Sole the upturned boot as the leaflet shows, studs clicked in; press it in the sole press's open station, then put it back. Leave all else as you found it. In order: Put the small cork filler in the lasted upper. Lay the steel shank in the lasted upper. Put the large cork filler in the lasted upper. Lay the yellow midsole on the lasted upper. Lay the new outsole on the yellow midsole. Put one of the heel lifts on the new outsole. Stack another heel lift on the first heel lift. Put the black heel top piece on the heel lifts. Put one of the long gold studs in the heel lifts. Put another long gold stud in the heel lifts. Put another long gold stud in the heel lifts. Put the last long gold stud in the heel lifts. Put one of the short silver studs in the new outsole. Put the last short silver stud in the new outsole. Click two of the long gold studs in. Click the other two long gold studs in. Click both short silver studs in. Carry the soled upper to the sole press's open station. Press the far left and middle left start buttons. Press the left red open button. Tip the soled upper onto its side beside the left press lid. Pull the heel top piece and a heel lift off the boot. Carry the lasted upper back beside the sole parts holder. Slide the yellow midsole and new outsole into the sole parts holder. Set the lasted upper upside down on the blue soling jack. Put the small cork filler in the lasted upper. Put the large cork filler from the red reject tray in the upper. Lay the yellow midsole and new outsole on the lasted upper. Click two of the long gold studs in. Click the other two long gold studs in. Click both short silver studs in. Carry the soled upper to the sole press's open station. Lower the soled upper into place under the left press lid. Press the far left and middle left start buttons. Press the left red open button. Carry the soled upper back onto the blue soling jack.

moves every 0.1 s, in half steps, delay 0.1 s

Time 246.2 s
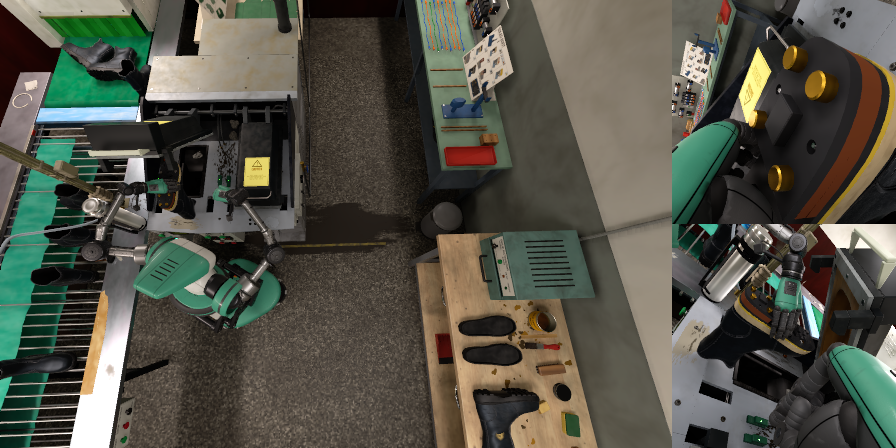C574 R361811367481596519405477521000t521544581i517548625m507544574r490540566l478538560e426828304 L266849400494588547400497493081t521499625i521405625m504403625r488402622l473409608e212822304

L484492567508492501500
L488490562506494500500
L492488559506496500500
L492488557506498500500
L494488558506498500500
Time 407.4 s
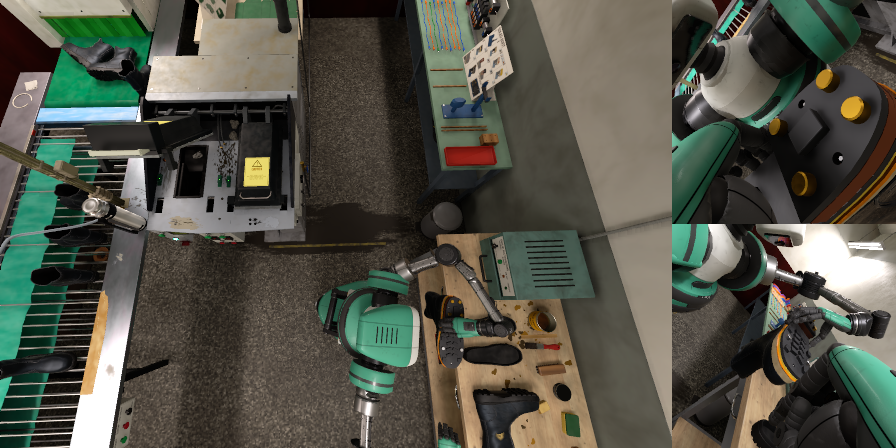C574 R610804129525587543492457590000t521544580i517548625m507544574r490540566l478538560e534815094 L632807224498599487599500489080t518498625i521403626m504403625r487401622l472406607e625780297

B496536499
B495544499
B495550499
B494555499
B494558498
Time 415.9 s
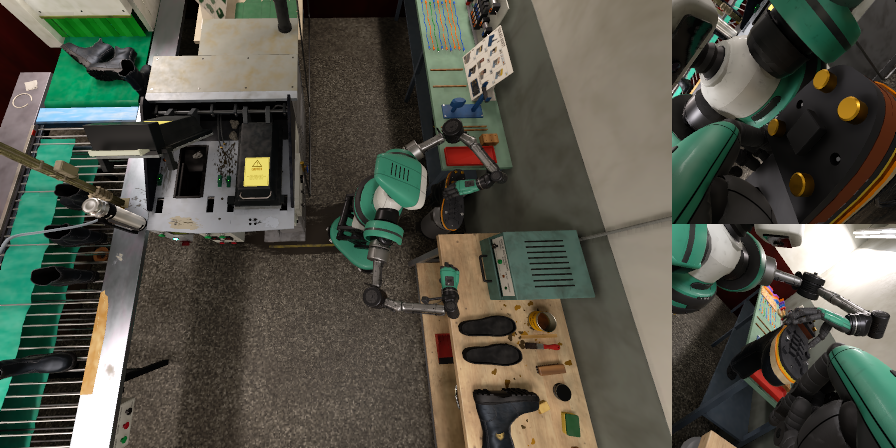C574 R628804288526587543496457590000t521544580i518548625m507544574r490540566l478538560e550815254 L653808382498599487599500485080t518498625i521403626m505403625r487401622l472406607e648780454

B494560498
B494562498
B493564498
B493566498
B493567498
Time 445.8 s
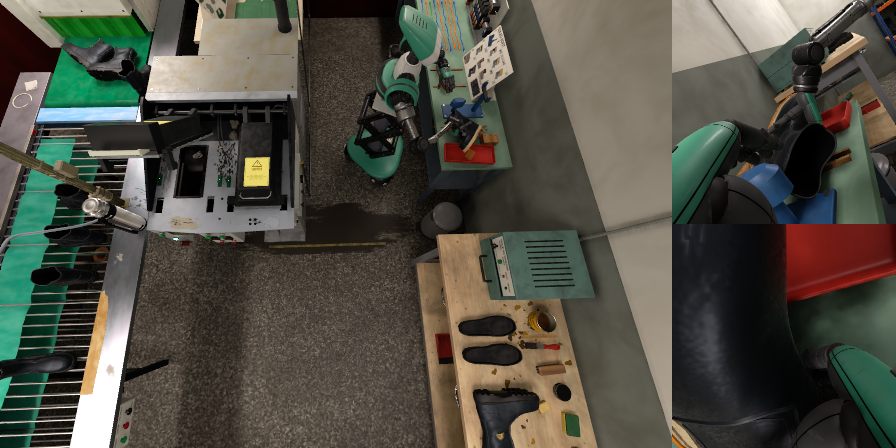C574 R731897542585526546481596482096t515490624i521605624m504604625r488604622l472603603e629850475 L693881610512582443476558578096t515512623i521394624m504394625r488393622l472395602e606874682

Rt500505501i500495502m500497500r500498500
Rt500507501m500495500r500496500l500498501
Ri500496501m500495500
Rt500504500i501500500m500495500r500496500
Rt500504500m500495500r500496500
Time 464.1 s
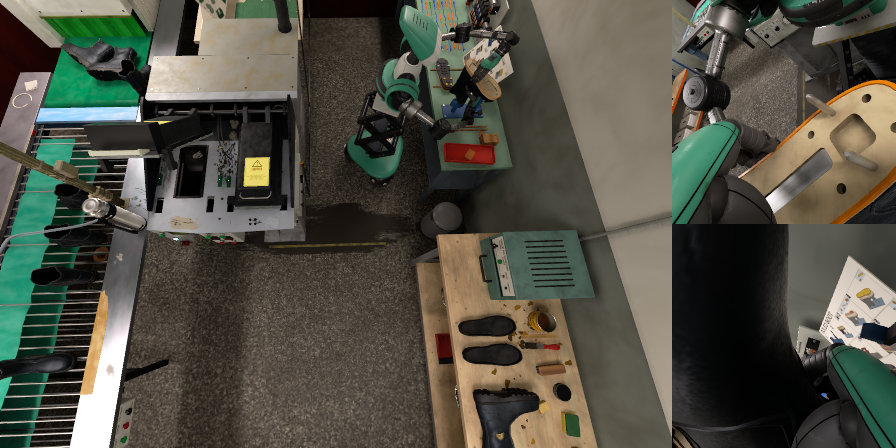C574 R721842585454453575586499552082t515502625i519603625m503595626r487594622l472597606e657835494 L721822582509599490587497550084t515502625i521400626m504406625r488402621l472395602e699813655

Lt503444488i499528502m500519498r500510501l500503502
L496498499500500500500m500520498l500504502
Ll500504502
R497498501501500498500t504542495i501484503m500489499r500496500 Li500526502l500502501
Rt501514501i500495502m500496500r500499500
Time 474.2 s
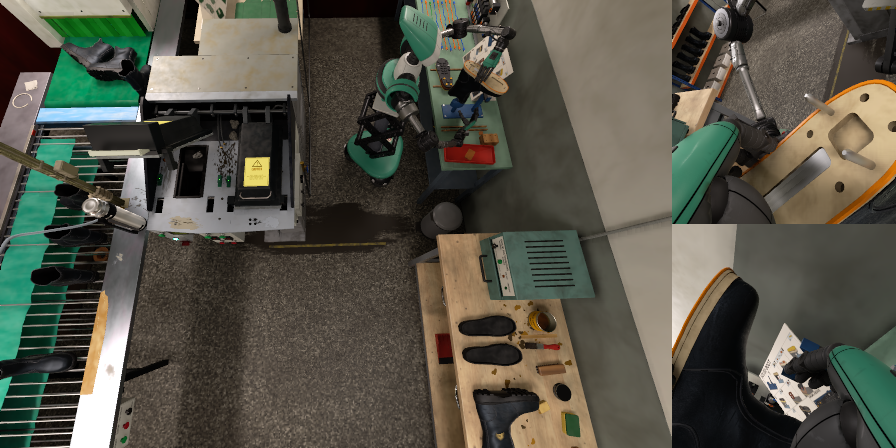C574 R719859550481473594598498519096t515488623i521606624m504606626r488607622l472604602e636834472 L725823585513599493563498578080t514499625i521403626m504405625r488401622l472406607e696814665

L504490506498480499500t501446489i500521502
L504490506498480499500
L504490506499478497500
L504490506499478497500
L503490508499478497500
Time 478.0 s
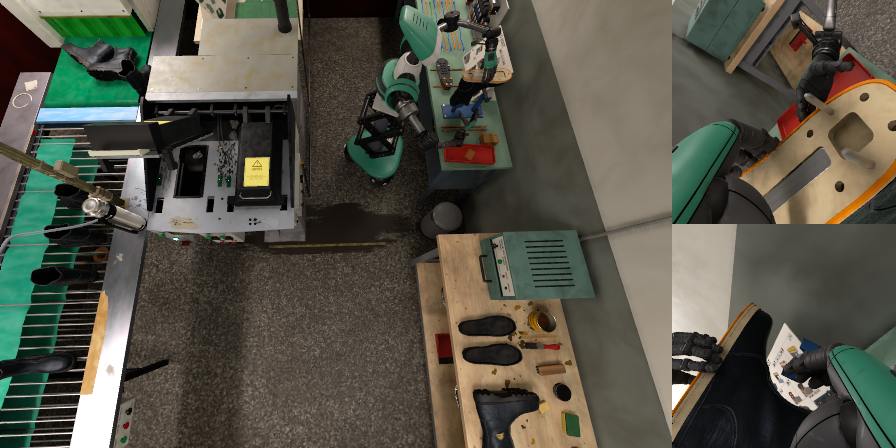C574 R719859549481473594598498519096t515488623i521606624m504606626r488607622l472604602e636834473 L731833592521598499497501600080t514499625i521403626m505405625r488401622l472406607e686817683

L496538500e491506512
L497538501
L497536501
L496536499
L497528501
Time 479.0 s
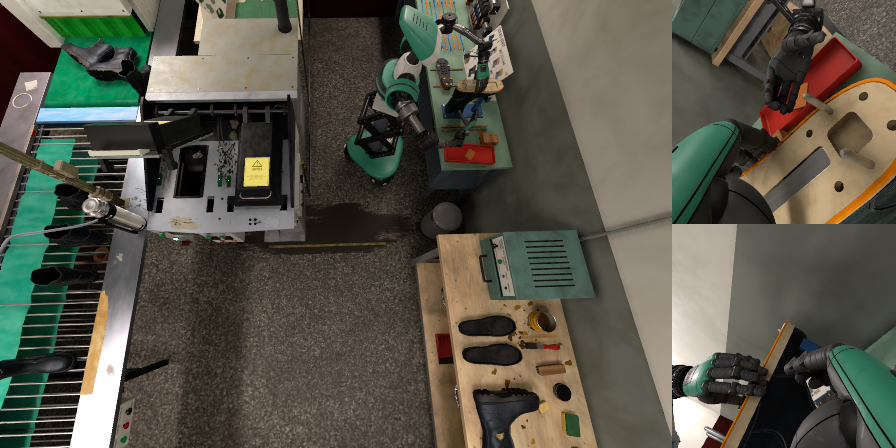C574 R719859549481473594598498519096t515488623i521606624m504606626r488607622l472604602e636834472 L731853592520598499497502600080t514499625i521403626m505405626r488401622l472406607e683823687

hold
L496492500
hold
Lt502446489i500520502
L498494499
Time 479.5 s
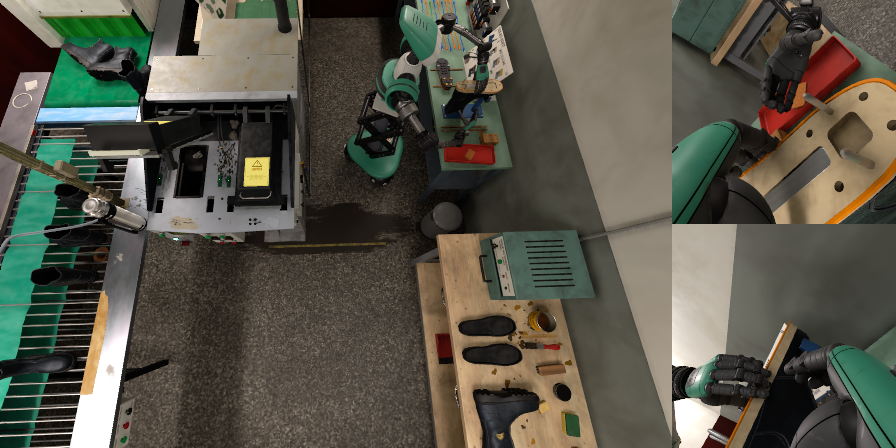C574 R719859549481473594598498519096t515488623i521606624m504606626r488607622l472604602e636834472 L731854592520598499497502600080t514499625i521403626m505405626r488401622l472406607e682823687

L498498499
hold
Lt501453493i500517502m499517499r501510501l501501501
Lt500480500i500507501m500507500r500504501l500500501
Lt500501500i500500501m501500500r500499500
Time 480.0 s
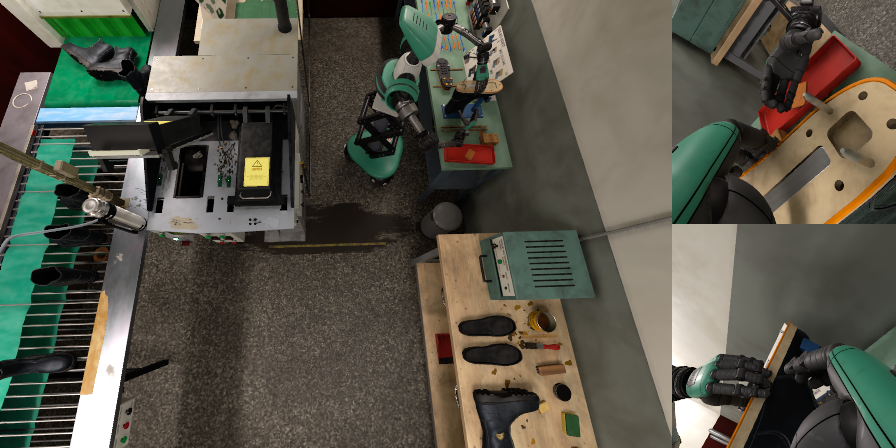C574 R719859549481473594598498519096t515488623i521606624m504606626r488607622l472604602e636834472 L731854592521598499497502600080t515499625i521403626m504405626r488401622l472406607e682823687

Lt500501500i500499500m500499500r500499500l500499499
Lt500501500i500499500m500498500r500498500l500497499
Lt500501500m500498500r500497500l500495498
Lt500503500i500498500m500495500r500495500l499493497
Lt500511498i500496499m500490499r500495500l500491496
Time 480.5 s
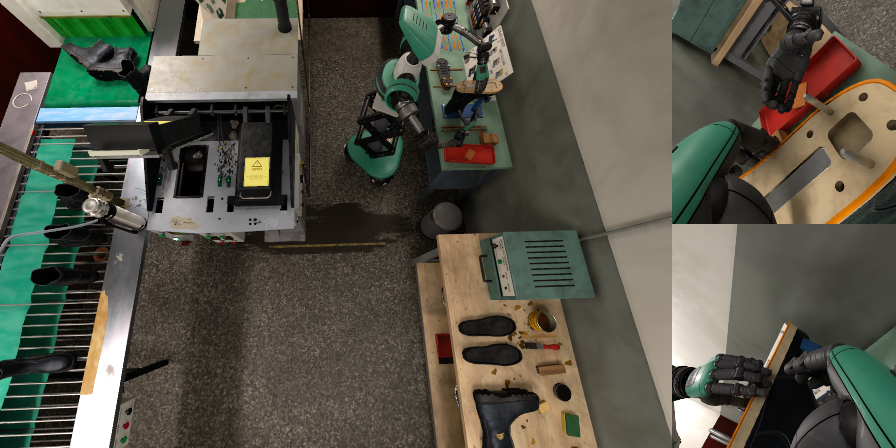C574 R719859549481473594598498519096t515488623i521606624m504606626r488607622l472604602e636834472 L731853592521598499497502600088t515503624i521399626m505402626r488398622l472404607e683823687

Lt500509499i500496499l500491495
Li500497499m499495500r500498499l500494497
Li500497499
Lm500501500
Li501500500m500501500
Li500501501
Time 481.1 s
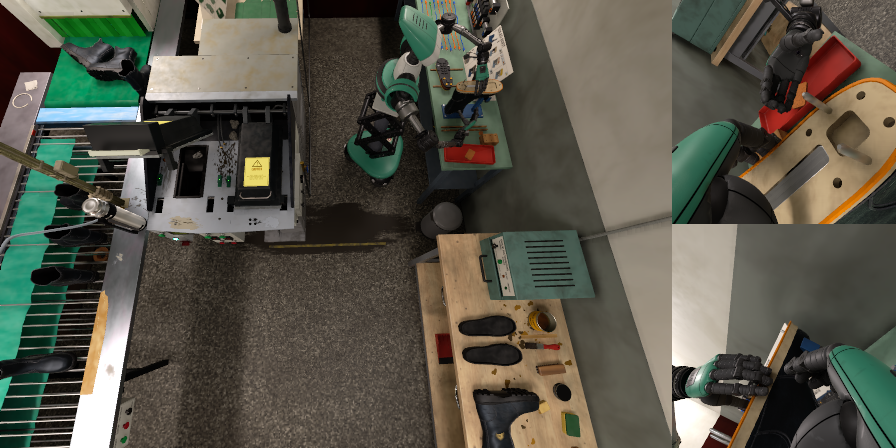C574 R719859549481473594598498519096t515488623i521606624m504606626r488607622l472604602e636834473 L731854592521598499497502600096t515512623i521394624m504394625r488393621l472395602e682823687

hold
Ll500501500
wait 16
Li500499499
hold
hold
L499500502
hold
Li500498499
hold
Li501497499
hold
hold
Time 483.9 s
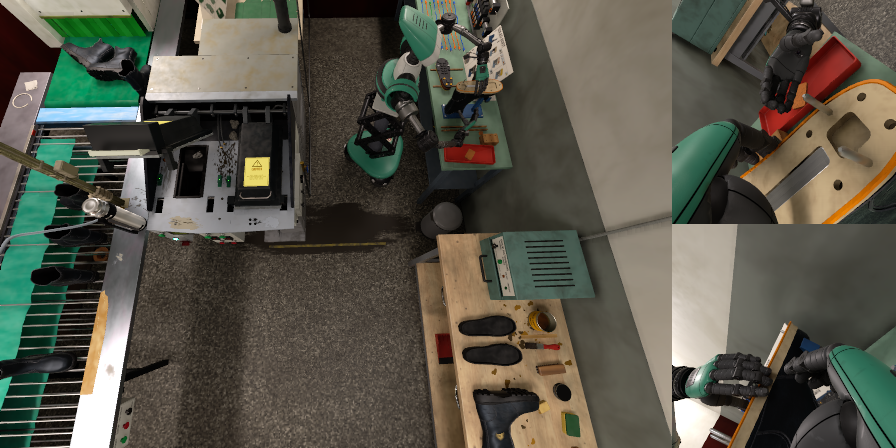C574 R719859549481473594598498519096t515488623i521606624m504606626r488607622l472604602e636834472 L731853592521598499497502600096t515512623i521395624m504394625r488393621l472396602e682823687

hold
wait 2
Li500501500
hold
hold
Li499500500
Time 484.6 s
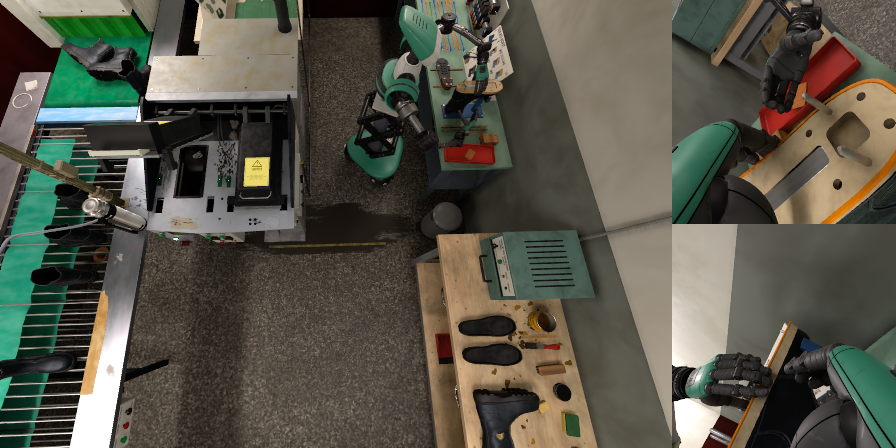C574 R719859549481473594598498519096t515488623i521606624m504606626r488607622l472604602e636834472 L731853592521598499497502600096t515512623i521395624m504394625r488393621l472396602e682823687

hold
hold
Li500499500
Li500499500
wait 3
L500498500
L500478500
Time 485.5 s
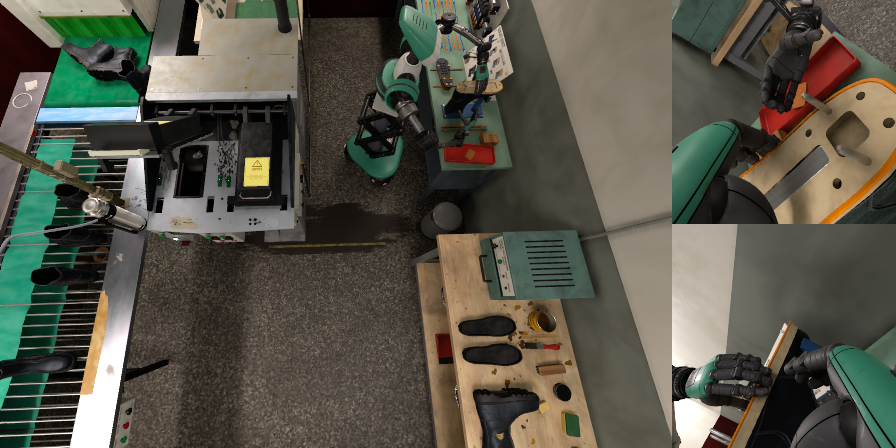C574 R719859549481473594598498519096t515488623i521606624m504606626r488607622l472604602e636834472 L731854592521598499497502600096t515512623i521394624m504394625r488393621l472396602e682823687

L500450500
L500430500
L498424499
L497424503e508472490
L494424509
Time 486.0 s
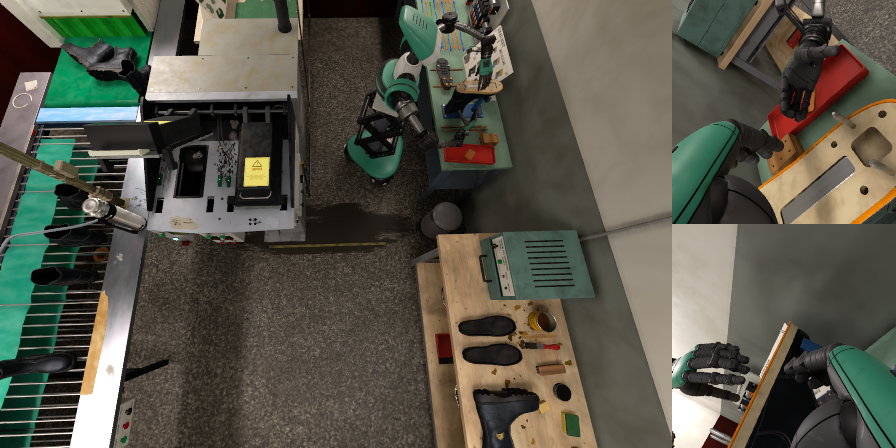C574 R719859549481473594598498519096t515488623i521606624m504606626r488607622l472604602e636834472 L731841592521598499497502600096t515512623i521395625m504394625r488393621l472396602e684820685

L486432531
L473442556
L464454580
L456464594
L454470600
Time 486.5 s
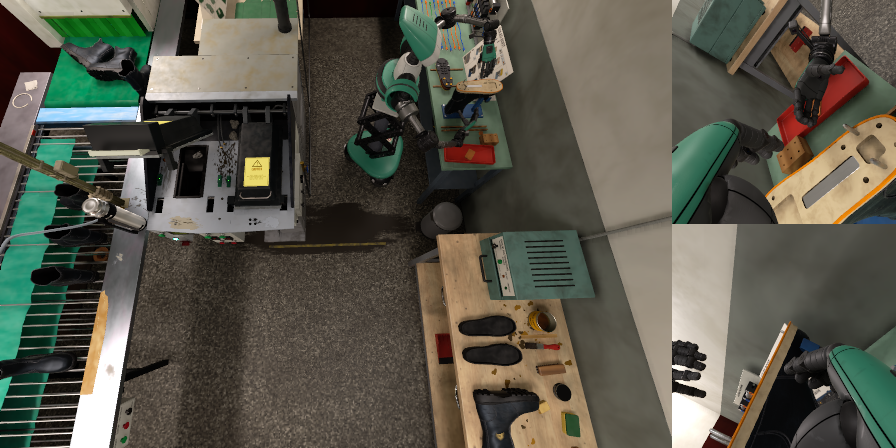C574 R719859549481473594598498519096t515488623i521606624m504606626r488607622l472604602e636834472 L726825602521598499497502600096t515512623i521395625m504394625r488393621l472396602e679815690

L452472599
L460476585
L467482567
L481490538
L494496515
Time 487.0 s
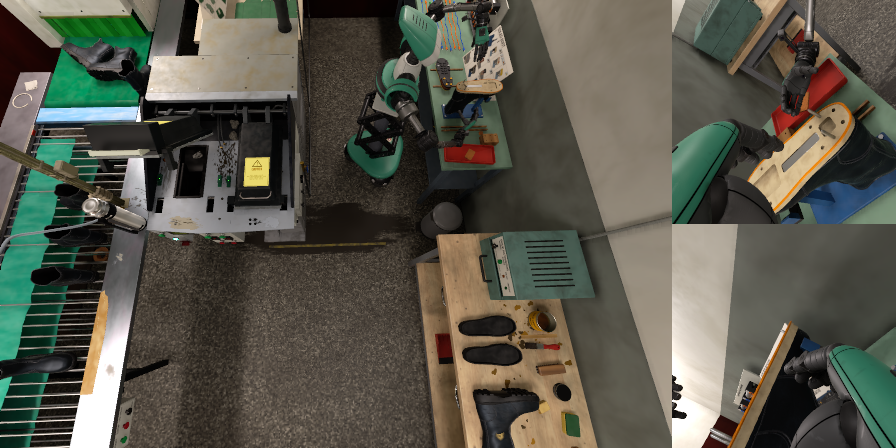C574 R718859550481473594598498519096t515488623i521606624m504606626r488607622l472604602e636834472 L715819624521598498497502600096t515512623i521395625m504394625r488393621l472396602e662815703

hold
hold
hold
hold
hold
hold
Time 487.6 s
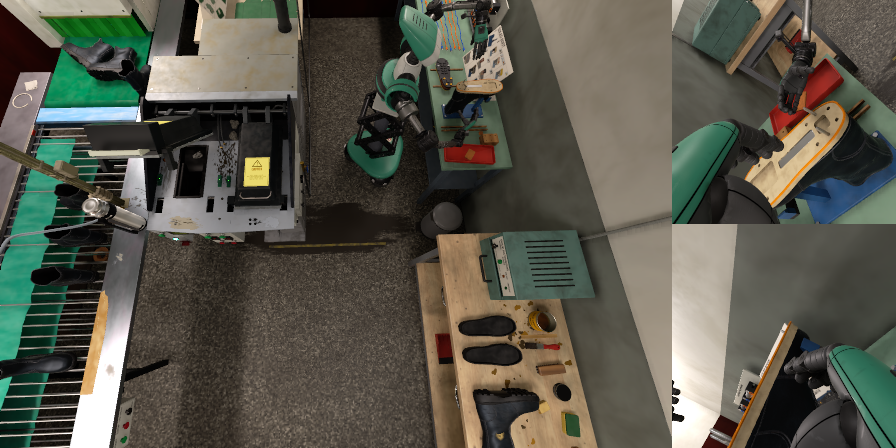C574 R719859550481473594598498519096t515488623i521606624m504606626r488607622l472604602e636834472 L714818626521598499497502600096t515512623i521395625m504394625r488393621l472396602e661815704

hold
L500500500
hold
hold
L500500500
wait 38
R508486490511502504500
R519472480520506508500
R529460471528508511500
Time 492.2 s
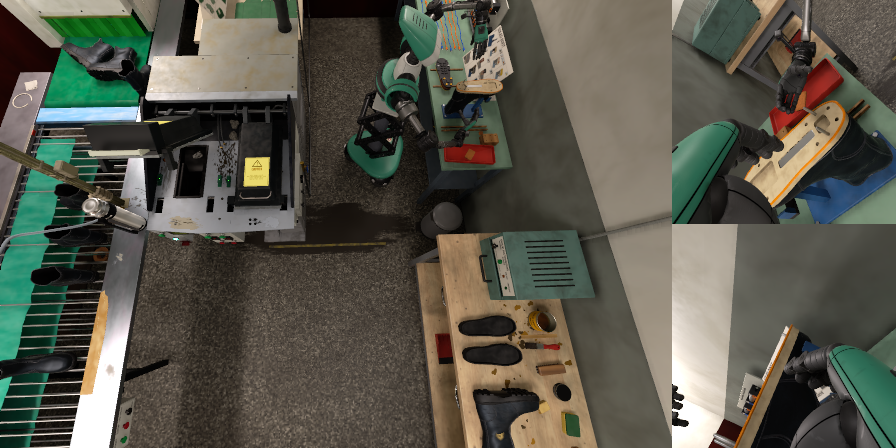C574 R720857548482468593598499518096t515488623i521606624m504606626r488607622l472604602e636834472 L714819626521598499497502600096t515512623i521395625m504394625r488393621l472396602e661815704

R536452465533508513500
R536450463537508515500
R536450465537510515500
R536450465537510515500
R536448465537510515500
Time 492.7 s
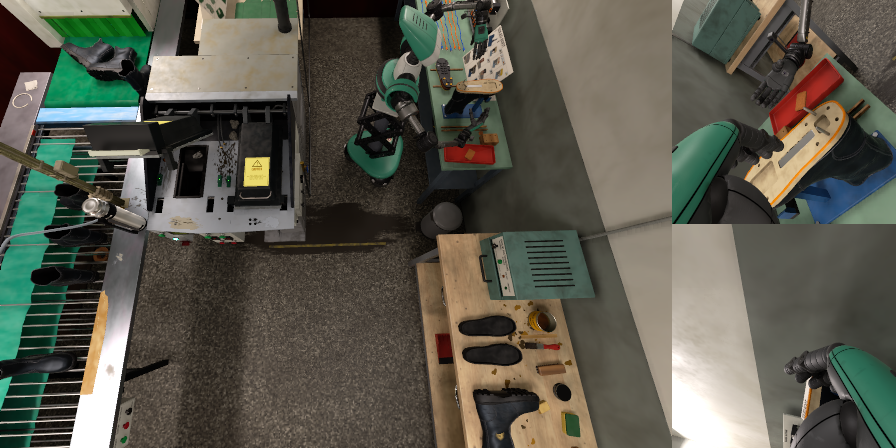C574 R729844539495441580599507512096t515488623i521606624m504606626r488607622l472604602e636836473 L715819626521598499497502600096t515512623i521395625m504394625r488393621l472396602e661815704

R536450465537510515500
R535450466535510514500
R533454466536508512500
R529458464538508513500e503500503
R528466462538508513500
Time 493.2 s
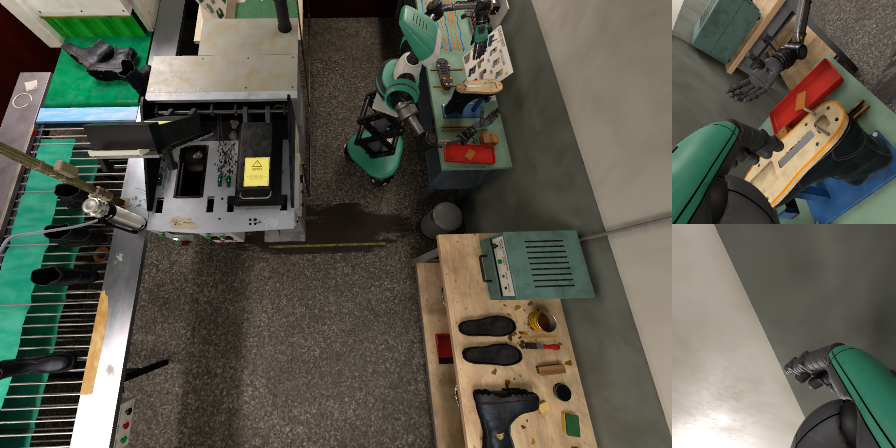C574 R739831529509418557598516508096t515488623i521606624m504606626r488607622l472604602e636838474 L714819626521598499497502600096t515512623i521395625m504394625r488393621l472396602e661815704

R526468463538506513500
R524478460538506513500
R523480459539506511500
R519486458539504509500
R517490457539504509500
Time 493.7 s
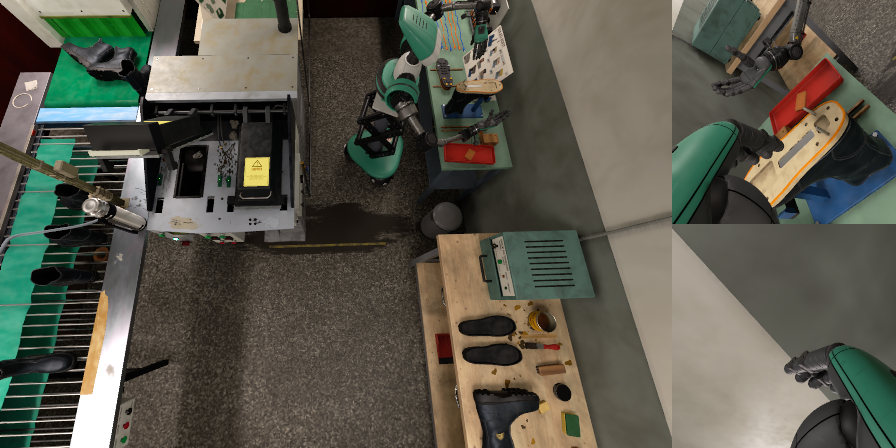C574 R746824517521406526597524510096t515488623i521606624m504606626r488607622l472604602e637839475 L714819626521598499497502600096t515512623i521395625m504394625r488393621l472396602e661814704

R517492457539504509500
R517494457539504509500
R515492457539504509500
R514494458539504509500
R514492458540504507500
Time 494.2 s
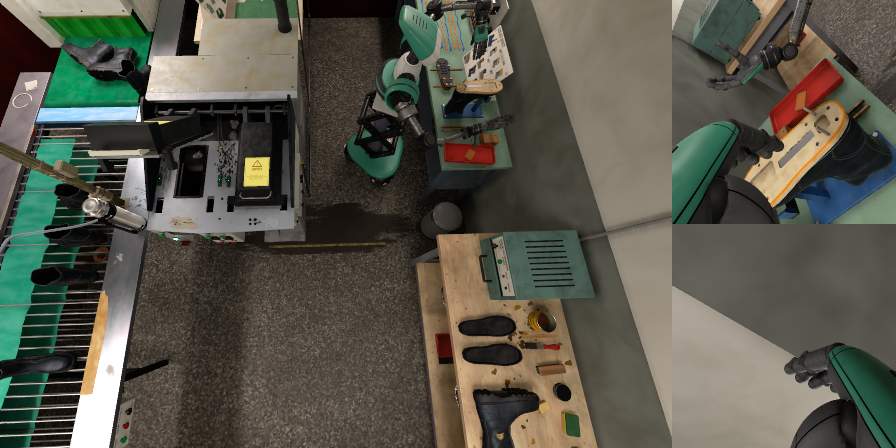C574 R751822505529405492595528516096t515488623i521606624m504606626r488607622l472604602e637842476 L714819626521598499497502600096t515512623i521395625m504394625r488393621l472396602e661814704

R517492457540504507500
R517492457539504509500e506496502
R514492458539504509500
R513494462538504507500
R511502468538504507500
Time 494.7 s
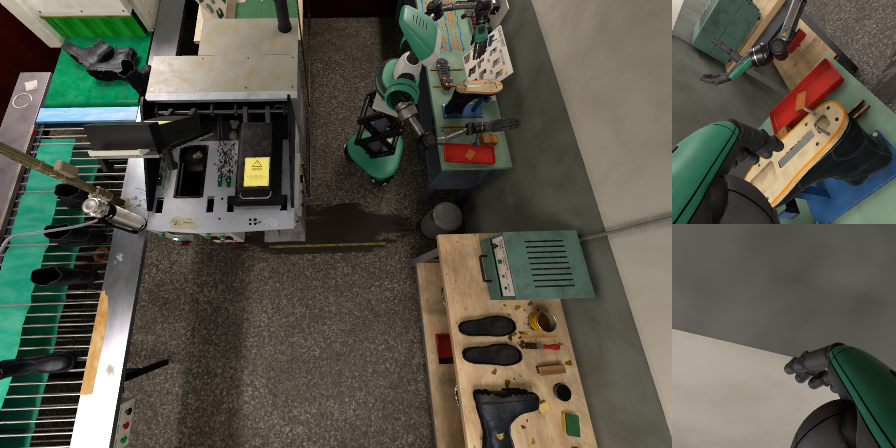C574 R755820493535416459593528523096t515488623i521606624m504606626r488607622l472604602e638842477 L715819626521598499497502600096t515512623i521395625m504394625r488393621l472396602e661814704

R510506474540504507500
R508508480540504507500
R507512483540502507500
R503516486538502507500
R501520492539504505500
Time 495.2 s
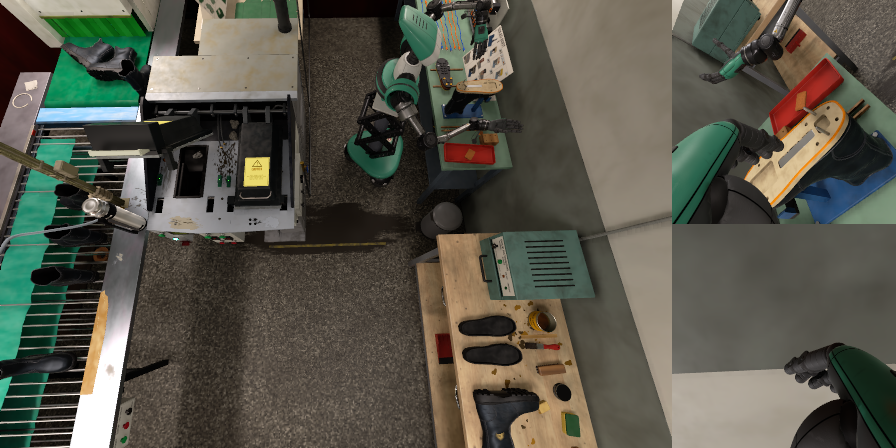C574 R758824486539438432592525530096t515488623i521606624m504606626r488607622l472604602e639844478 L715819626521598499497502600096t515512623i521395625m504394625r488393621l472396602e661814704

R500524496539504505500
R501524498541504505500e510502508
R499524497541504505500
R499524497539504505500
R499526497539504505500
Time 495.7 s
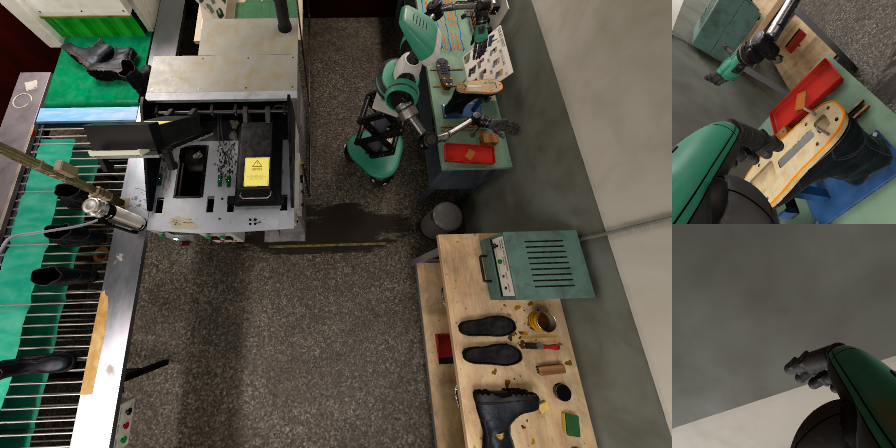C574 R758831484539468414592519534096t515488623i521606624m504606626r488607622l472604602e641845481 L715819626521598499497502600096t515512623i521395625m504394625r488393621l472396602e661815704

R500524496539504505500
R500524496541504505500
R500526494541504505500
R500524496539504505500
R499524497539504505500
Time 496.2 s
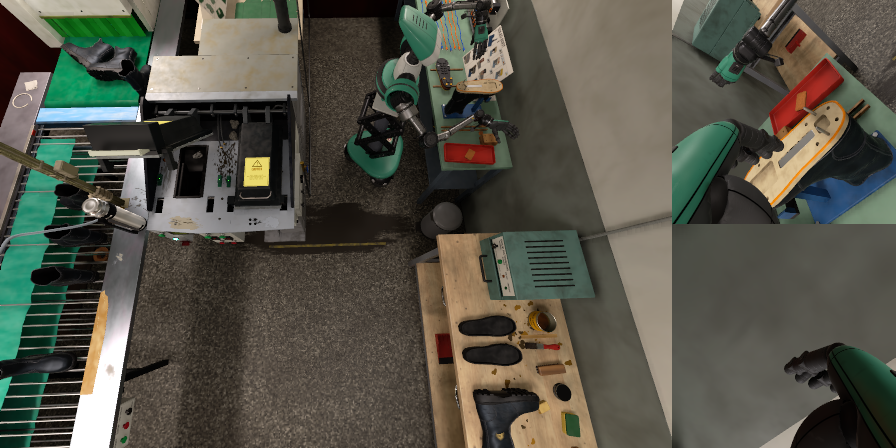C574 R758839482536502407593511536096t515488623i521606624m504606626r488607622l472604602e642847483 L714819626521598499497502600096t515512623i521395625m504394625r488393621l472396602e661815704

R497522503539506505500
R494520509541506505500
R492520514540506507500
R489520522538506507500
R487518527538506507500e506500507
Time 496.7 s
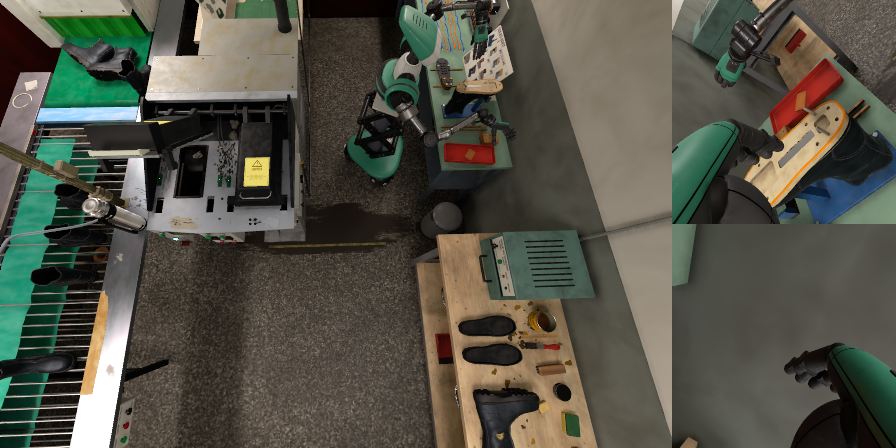C574 R756846485531536412594503534096t515488623i521606624m504606626r488607622l472604602e644848485 L714819626521598499497502600096t515512623i521395625m504394625r488393621l472396602e661815704

R482516534538506507500
R481514538540506507500
R480516544539508509500
R480514546538508508500
R479514548538508508500
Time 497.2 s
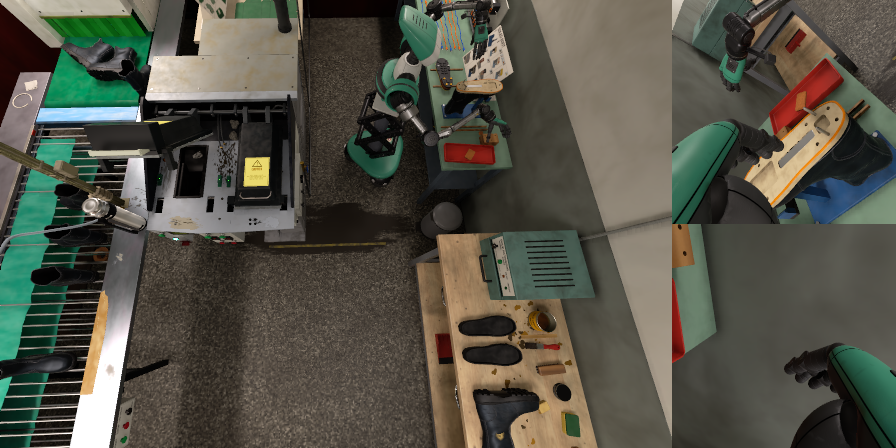C574 R751852495523566428596499529096t515488623i521606624m504606626r488607622l472604602e646849488 L714819626521598499497502600096t515512623i521395625m504394625r488393621l472396602e661815704

R479516548539508509500
R480516546539508509500
R480516546538508508500
R478516545538508508500
R478518545539506509500
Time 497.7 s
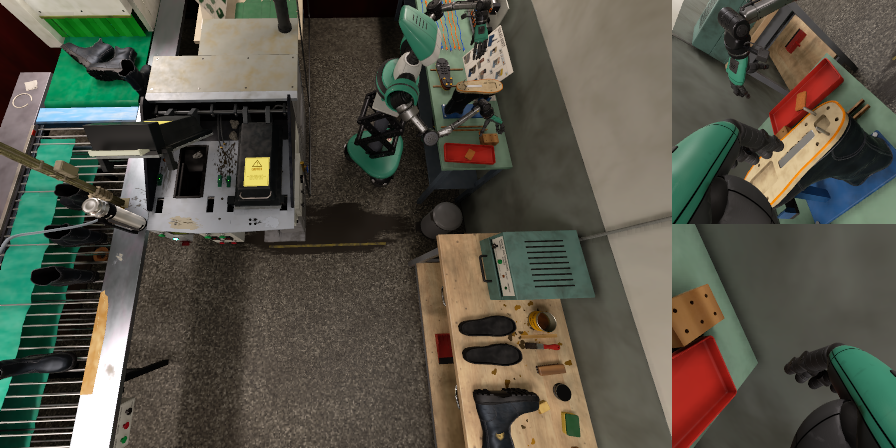C574 R745857508513588454597498523096t515488623i521606624m504606626r488607622l472604602e647853492 L714819626521598499497502600096t515512623i521395625m504394625r488393621l472396602e661815704

R480516546539506509500
R480518546538508508500
R480518544538508508500
R479518543538506508500
R482514536532506506500
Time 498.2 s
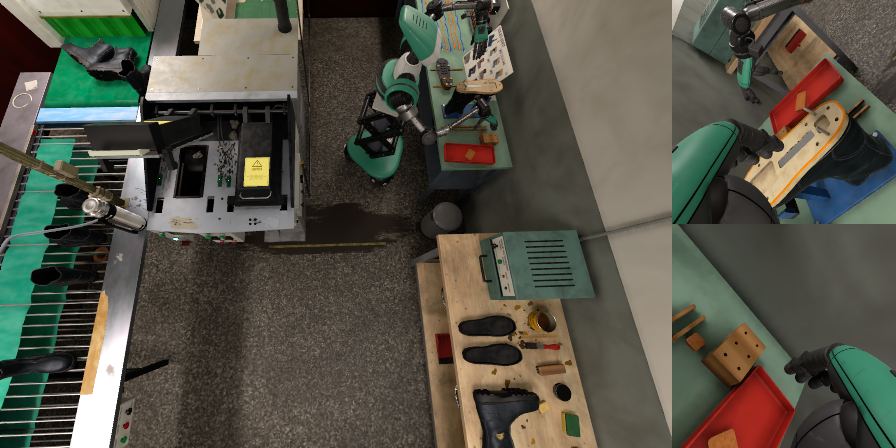C574 R740862521503599486599499516096t515488623i521606624m504606626r488607622l472604602e647858497 L714819626521598499497502600096t515512623i521395625m504394625r488393621l472396602e661815704

R487512527524504505500
R494506515
R498502506504502501500
hold
hold
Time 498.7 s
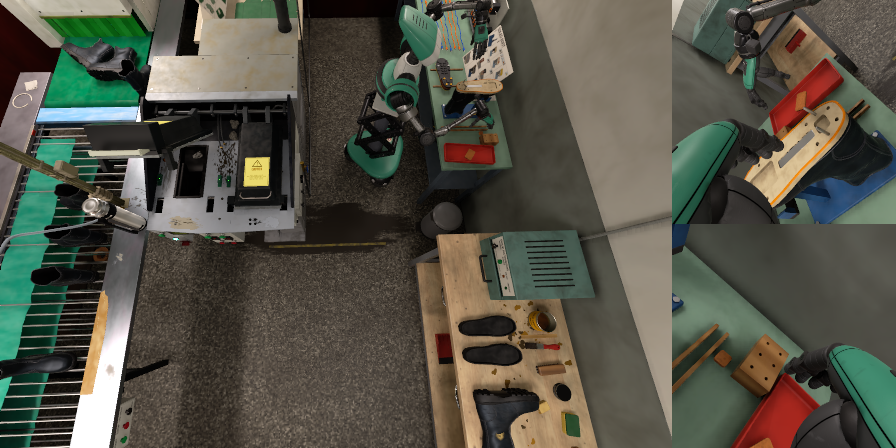C574 R737864526500600500599500513096t515488623i521606624m504606626r488607622l472604602e646862499 L714819626521598499497502600096t515512623i521395625m504394625r488393621l472396602e661815704

hold
hold
R501500498
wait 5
R497500497 B500499501
R496500494 B501499503
R494500493500502500500 B501499505
R493500491 B501499506
R491500490500504500500 B501498507
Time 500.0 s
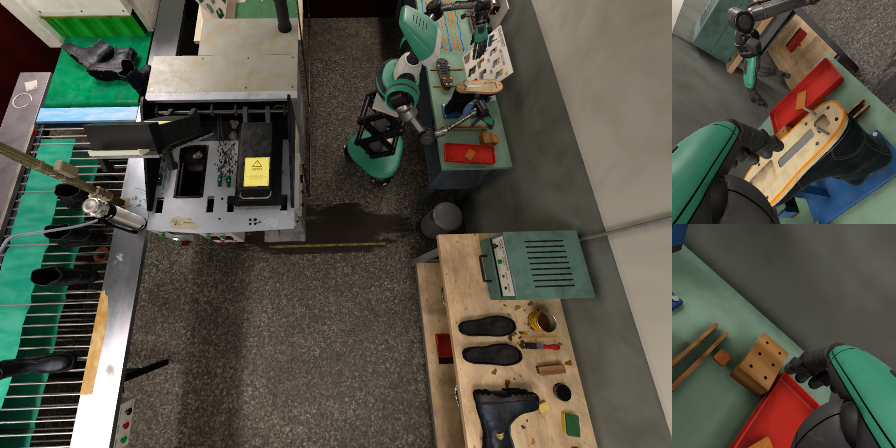C574 R737865526500600500599500513096t515488623i521606624m504606626r488607622l472604602e646862499 L714819626521598499496502600096t515512623i521395625m504394625r488393621l472396602e660815704

R490498487500504500500 B501498509
R488498487500504500500 B502497511
R487500484500504500500 B502497512
R486500481500506500500 B502497513
R483500478500506500500 B502497515
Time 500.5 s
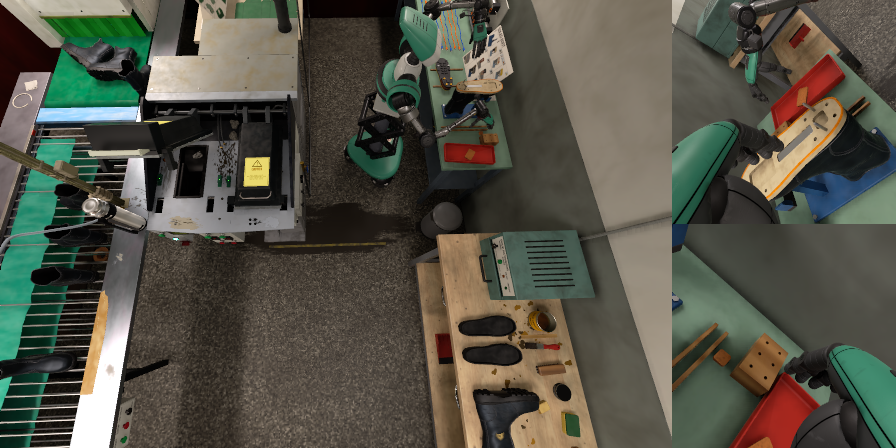C574 R737865526500600500599500513096t515488623i521606624m504606626r488607622l472604602e647863497 L713819629521598500493502600096t515512623i521395625m504394625r488393621l472396602e656815704

R480498479500506500500 B503496516
R481498477500506500500 B503496517
R481500473500508500500 B503496518
R478500474500508500500 B503496519
R476498473500508500500 B503495520
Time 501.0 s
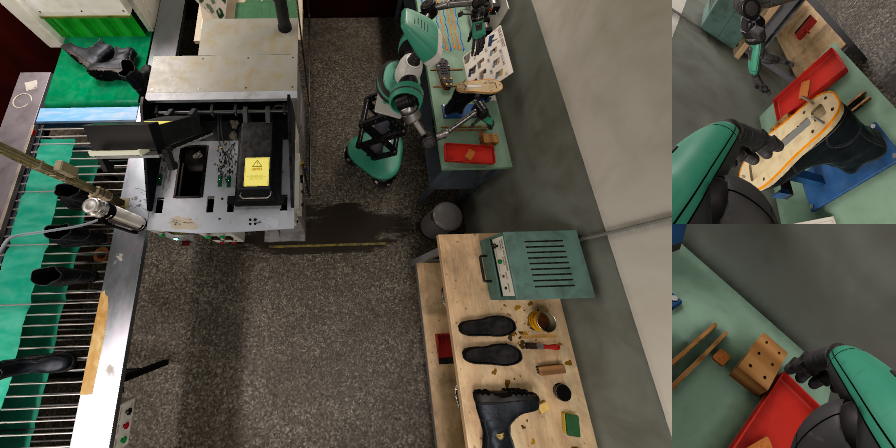C574 R737865525500600500599500513096t515488623i521606624m504606626r488607622l472604602e649865494 L712819633521598501487502599096t515512623i521395625m504394625r488393621l472396602e650815705

R477500471499508502500 B503495521
R476498469499510502500 B504495522
R474500468500510500500 B504495523
R473500470500510500500 B504495524
R472500467500508500500 B504494525
